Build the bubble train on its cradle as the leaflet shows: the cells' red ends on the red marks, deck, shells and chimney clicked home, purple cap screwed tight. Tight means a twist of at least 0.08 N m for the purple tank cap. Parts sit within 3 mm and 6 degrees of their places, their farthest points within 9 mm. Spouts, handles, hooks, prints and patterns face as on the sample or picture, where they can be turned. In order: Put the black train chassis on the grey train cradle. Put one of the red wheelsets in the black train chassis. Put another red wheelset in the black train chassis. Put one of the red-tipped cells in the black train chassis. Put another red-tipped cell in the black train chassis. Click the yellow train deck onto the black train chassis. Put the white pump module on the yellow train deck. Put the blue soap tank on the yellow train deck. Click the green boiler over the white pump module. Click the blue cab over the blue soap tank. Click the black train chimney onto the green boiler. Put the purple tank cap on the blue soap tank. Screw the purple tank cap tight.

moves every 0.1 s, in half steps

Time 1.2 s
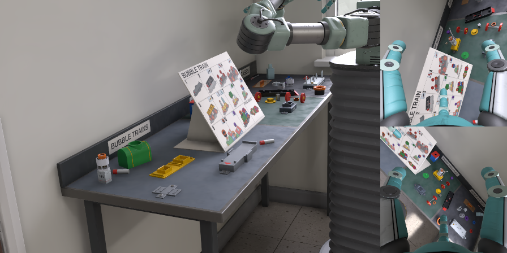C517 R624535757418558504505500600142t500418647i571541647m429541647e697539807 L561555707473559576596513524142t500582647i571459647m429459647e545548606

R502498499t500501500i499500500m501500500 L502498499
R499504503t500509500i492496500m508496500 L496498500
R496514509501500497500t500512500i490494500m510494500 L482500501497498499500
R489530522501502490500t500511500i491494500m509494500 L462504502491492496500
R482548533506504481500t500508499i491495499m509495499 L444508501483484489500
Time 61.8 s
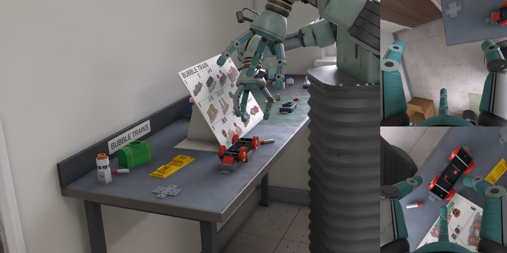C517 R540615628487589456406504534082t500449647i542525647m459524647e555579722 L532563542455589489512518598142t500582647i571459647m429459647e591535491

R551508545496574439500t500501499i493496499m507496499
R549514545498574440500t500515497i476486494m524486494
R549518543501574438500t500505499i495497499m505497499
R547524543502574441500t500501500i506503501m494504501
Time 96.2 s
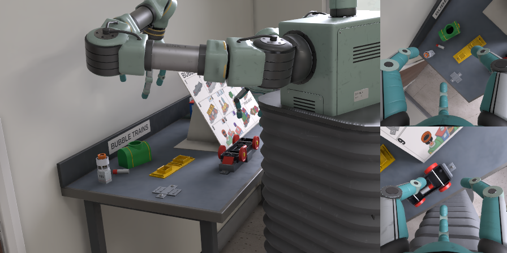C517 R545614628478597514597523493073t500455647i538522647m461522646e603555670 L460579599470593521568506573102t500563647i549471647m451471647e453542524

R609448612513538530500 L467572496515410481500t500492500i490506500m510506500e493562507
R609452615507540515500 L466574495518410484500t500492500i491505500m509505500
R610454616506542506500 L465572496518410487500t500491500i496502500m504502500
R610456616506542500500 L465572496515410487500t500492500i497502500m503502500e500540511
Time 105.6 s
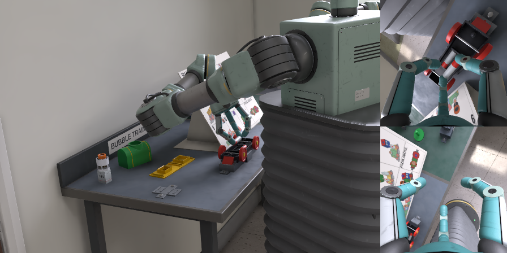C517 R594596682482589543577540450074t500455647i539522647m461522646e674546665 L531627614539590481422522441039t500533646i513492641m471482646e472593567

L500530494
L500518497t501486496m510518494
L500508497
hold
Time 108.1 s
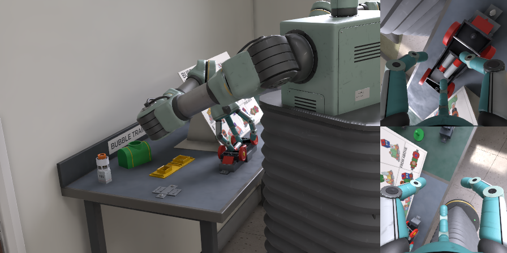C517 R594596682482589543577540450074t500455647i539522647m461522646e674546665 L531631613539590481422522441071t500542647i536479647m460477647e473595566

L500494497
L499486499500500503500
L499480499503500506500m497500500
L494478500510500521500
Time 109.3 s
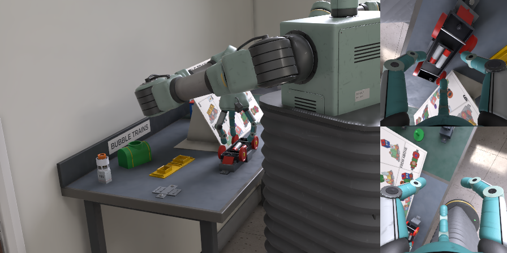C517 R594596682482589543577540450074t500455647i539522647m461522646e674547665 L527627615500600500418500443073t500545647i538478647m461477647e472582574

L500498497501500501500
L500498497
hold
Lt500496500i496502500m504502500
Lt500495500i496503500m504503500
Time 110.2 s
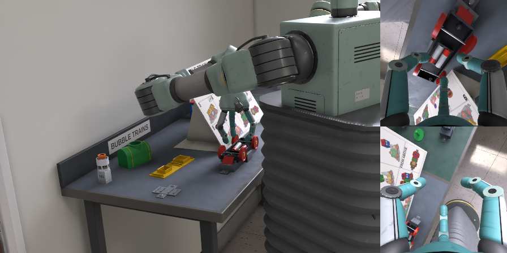C517 R594596682482589543577540450074t500455647i539522647m461522646e674547665 L527627615500600500418500443059t500537647i533481647m467481647e472582575

Lt500494500i495502500m505503500
Lt500494500i496503500m504503500
Lt500494500i496503500m504503500
Lt500494500i496503500m505503500
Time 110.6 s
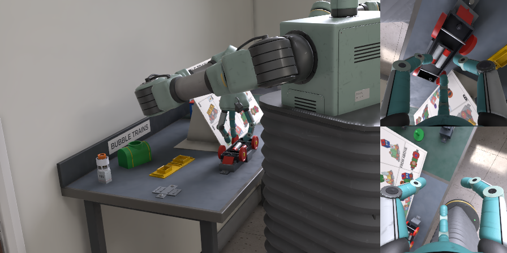C517 R594596682482589543577540450074t500455647i539522647m461522646e674547665 L527627615500600500418500443045t500528647i527485647m473484647e472582575

Lt500494500i495502500m505502500
Lt500494500i495502500m505502500
Lt500494500i496502500m505503500
Lt500494500i496503500m504503500
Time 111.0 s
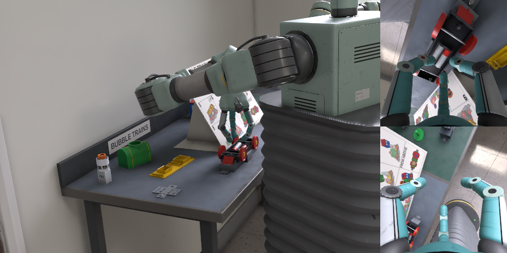C517 R594596682482589543577540450074t500455647i539522647m461522646e674547665 L527627615500600500418500443031t500521647i522487647m479487647e472582574

Lt500494500i496503500m504503500
Lt500494500i496503500m505503500
Lt500494500i495503500m505503500
Lt500494500i495502500m505503500
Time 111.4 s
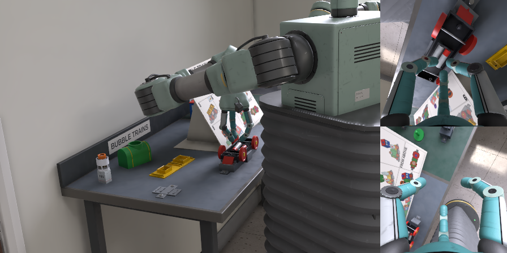C517 R594596682482589543577540450074t500455647i539522647m461522646e674547665 L527627615500600500418500443018t500513647i517490647m484491647e472582574

Lt500494500i495502500m505503500
Lt500494500i495503500m505503500
Lt500494500i495503500m505503500
Li495503500m505503500
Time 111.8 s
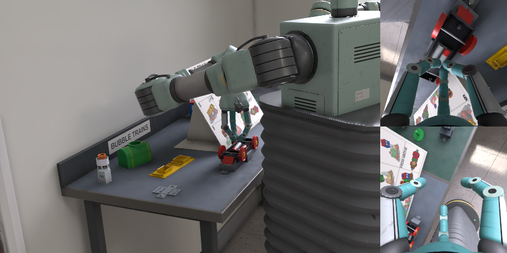C517 R594596682482589543577540450074t500455647i539522647m461522646e674547665 L527627615500600500418500443007t500507647i512493647m489494647e472582574

Li495503500m505503500
Li495503499m505503499
Li495503499m506503499
Lt500497498i497502498m504502498
Lt500494497i495503497m506504496
Li495503497
hold
Lt500495498
Lm506504497
Lt500496497m505503497
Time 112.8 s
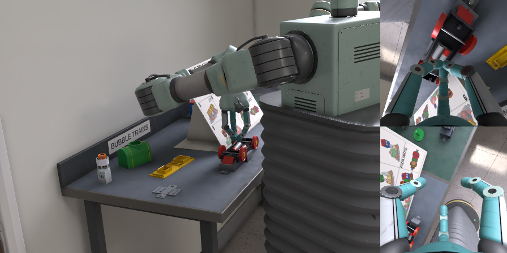C517 R594596682482589543577540450074t500455647i539522647m461522646e674547665 L527627615500600500418500443000t500505647i507495647m493495647e472582575

L501504501
L501512504
L504518507t500496498
L503520506e506508503
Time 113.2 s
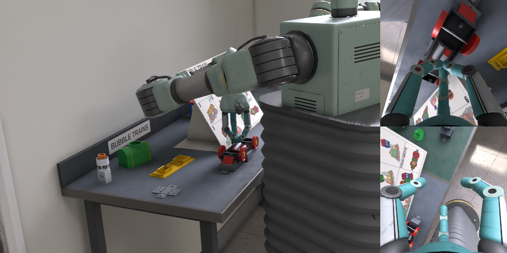C517 R594596682482589543577540450074t500455647i539522647m461522646e674547665 L528629616500600500418500443000t500506647i507495647m493495647e472583575

L503518503e501500501
L500518500e499498499
L500520497t500496498e499502496
L499526496m504502498
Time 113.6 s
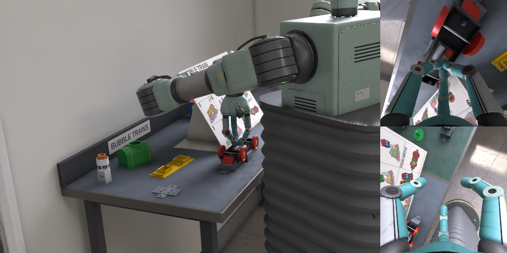C517 R594596682482589543577540450074t500455647i539522647m461522646e674547665 L528632617500600500418500443000t500506647i507495647m493495646e472583575

L500528494
L500532494t500483490i480512485m520511485
R499498499 Lt500475483i471517475m529517475
L503530494t500479487i475515480m525514481
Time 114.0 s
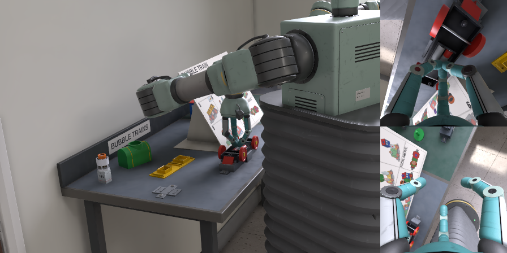C517 R594596682482589543577540450074t500455647i539522647m461522646e674546665 L528633617500600501418500443000t500504645i507495646m496495645e472583574

L501528496t500484491i480513486m518512487
Lt500488495i486510491m513510492
Lt500492498i491507495m508507496
Lt500494498i493505496m506506497
Li492506495m507507496
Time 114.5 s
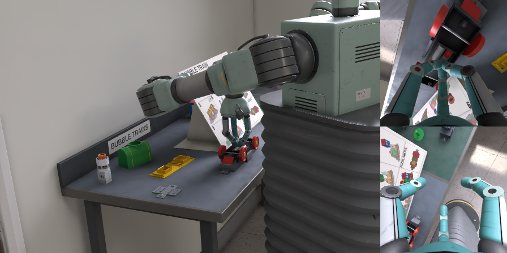C517 R594596682482589543577540450074t500455647i539522647m461522646e674547665 L528633617500600501418500443000t500503646i507494647m495494646e472583574

Lt500494497i490507494m508508495
hold
L501520496t500499499i495505496m504505497
L501508496t500510501i504499499m494500500
L500492494t500517501i510496500m488496501
L498472490t500518502i510495500m487495502
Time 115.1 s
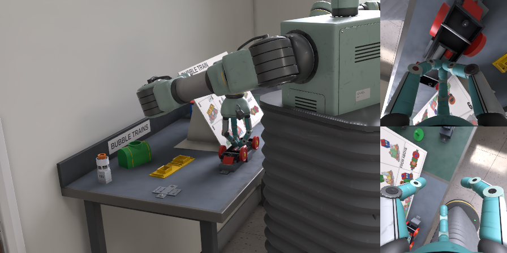C517 R594596683482589543577540450074t500455647i539522647m461522646e674547665 L528633617500600500418500443004t500509644i511493646m492494644e472583575

L496462487t500517503m488494503
L496458487t500505501m494497501
L497472489t500499500m498499500
hold
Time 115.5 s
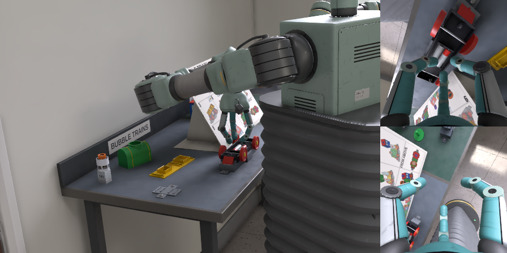C517 R594596682482589543577540450074t500455647i539522647m461522646e674546665 L527628615500600500418500443027t500523647i518490646m481489647e471580575

Lm501500500
hold
hold
hold
L496484496t500509500i508496500m493496500
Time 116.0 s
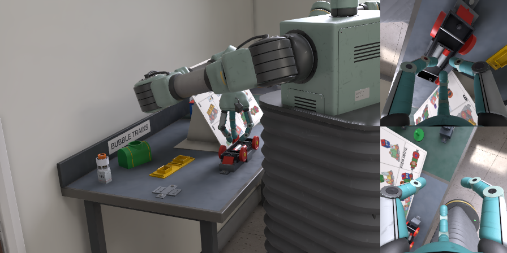C517 R594596682482589543577540450074t500455647i539522647m461522646e674546665 L527627615500600500418500443026t500521647i518489646m482489647e471579575

L490470493501506501500t500511500i510495500m490495500
L470456488506518503500
L447452479510536507500
L426456472514558511500
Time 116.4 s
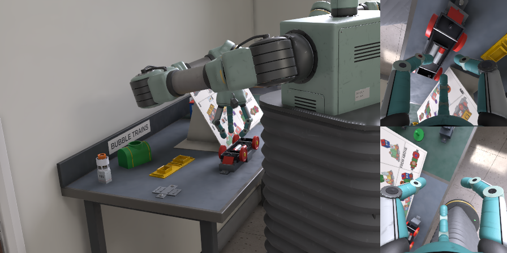C517 R594596683482589543577540450074t500455647i539522647m461522646e674546665 L524622614499600502414500450047t500532647i527485646m473484647e468575572

L413464466516578515500
L408474463514590520500
L406482464512596523500
L403488464507598524500
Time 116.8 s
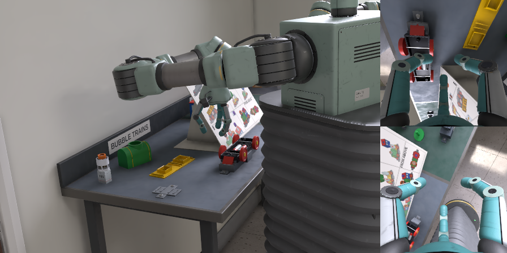C517 R594596682482589543577540450074t500455647i539522647m461522646e674546665 L509618609493599512401494492048t500532647i528484646m472484647e459565558

L403490464500598525500
L402494466495598526500
L402498466490598527500
L401502467488598524500
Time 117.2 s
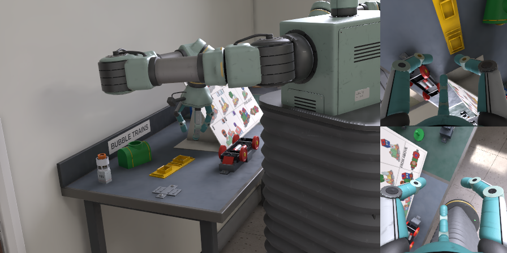C517 R594596682482589543577540450074t500455647i539522647m461522646e674547665 L496617605488598517409482537048t500532647i528484646m472484647e454558543

L402506466485596521500
L402510466485586519500
L408516468486570514500
L425522474489548509500
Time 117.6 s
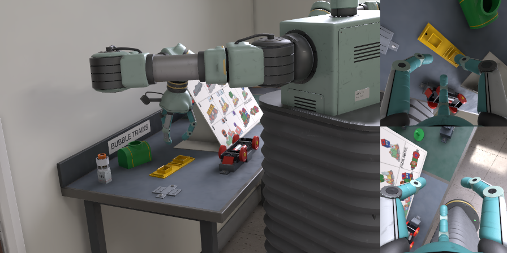C517 R594596682482589543577540450074t500455647i539522647m461522646e674547665 L478619599485598516444478580048t500532647i528484646m472484647e452554529

L446524481493528504500
L470518488
L487510493
hold
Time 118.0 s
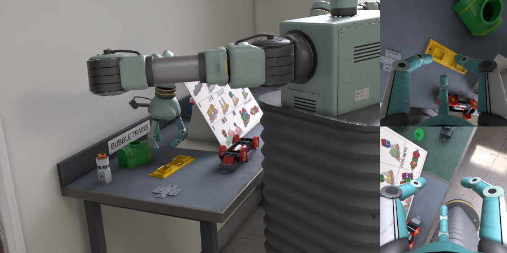C517 R593596682482589543577540450074t500455647i539522647m461522646e674547665 L471622597485598515455480587048t500532647i528484646m472484647e452555525

hold
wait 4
L503498500
hold
hold
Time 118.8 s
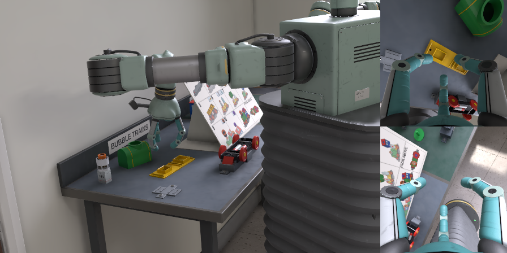C517 R594596682482589543577540450074t500455647i539522647m461522646e674547665 L471622597485598515455480587048t500532647i528484646m472484647e452555525

hold
hold
L501508499497500497500
L501522499493502493500
L500544500484502485500
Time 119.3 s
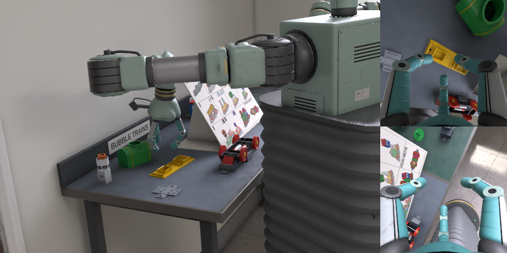C517 R594596682482589543577540450074t500455647i539522647m461522646e674547665 L471624597486598514455482587048t500532647i528484646m472484647e452556525

L497564500480502478500
L497574500480502478500
L499576499484502482500
L500564497489500489500
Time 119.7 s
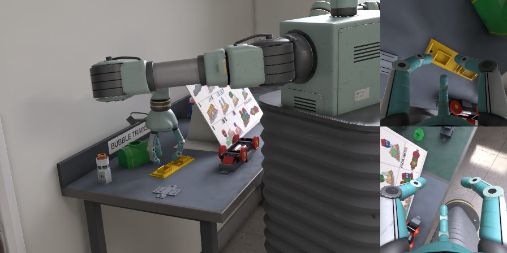C517 R594596682482589543577540450074t500455647i539522647m461522646e674547665 L471634597498600503455496589048t500532647i528484646m472484647e452560529

L501548499494500494500
L501528499
hold
hold
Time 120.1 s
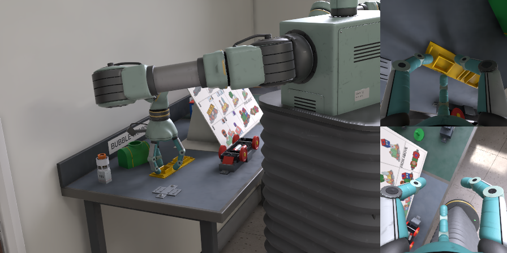C517 R594596682482589543577540450074t500455647i539522647m461522646e674546665 L471641597500600500455500589048t500532647i528485646m472484647e452564531

hold
Lt500496500i497501501m504502500
L501502499t500489500i491505501m510505500
Lt500494498i494503498m507504497
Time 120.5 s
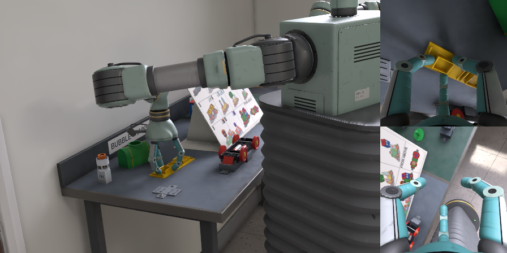C517 R594596682482589543577540450074t500455647i539522647m461522646e674547665 L471641597500600500455500589036t500525647i523487647m477487647e452564531

Lt500487495i483509493m517510493
Lt500481491i476514486m524514486
Lt500479491i476514486m525514486
Lt500486494i484509492m517510491
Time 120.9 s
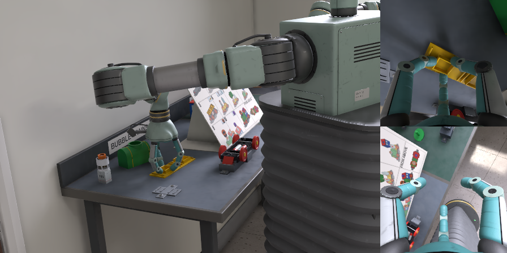C517 R594596682482589543577540450074t500455647i539522647m461522646e674547665 L471641597500600500455500589030t500523645i520489645m480488645e452564531

L500494497t500487495i485509493m516510492
L500484497m516511492
L501468499
L507444496501500501500
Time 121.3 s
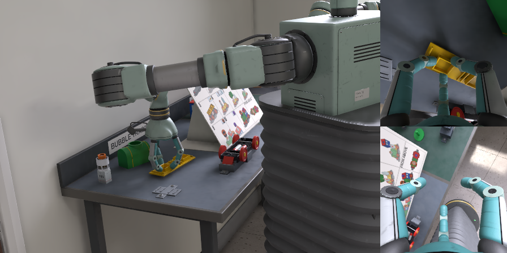C517 R594596682482589543577540450074t500455647i539522647m461522646e674547665 L471640597500600500455500589031t500524646i520489645m480488645e452563531

L517424491504498504500
L544410478510496510500
L573404465514494514500
L607412462513494510500e497462500
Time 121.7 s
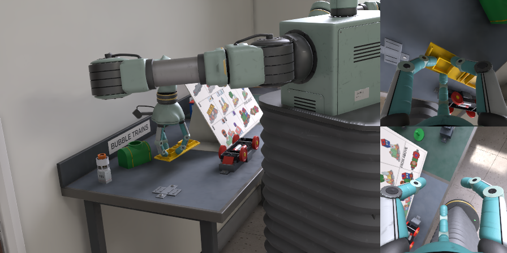C517 R594596682482589543577540450074t500455647i539522647m461522646e674546665 L478626594495600506453492588031t500524646i520489645m480488645e452558528

L630424465506492503500t500485494i484509492m517512491e500466531
L644440482497492494500t500483492i481511490m520513489
L651454500490492490500t500481491i479512488m522515487
L650464524489492489500t500480490i478513487m523516486
